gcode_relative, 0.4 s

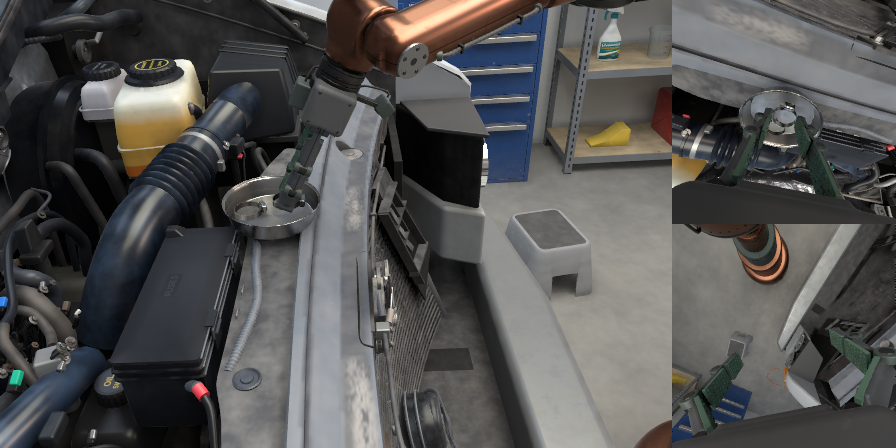R 505 77 1418, 0 0 -100, 0 100 0, 138. L 651 775 1142, 32 32 -89, -71 70 0, 41. Camera 20 1259 1575, 63 -57 -53, -70 -71 -6

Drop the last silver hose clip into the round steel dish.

T2 G91 G1 X-0.2 Y0.5 Z-8.0 A0.4 B0.0 C0.0 S54.1
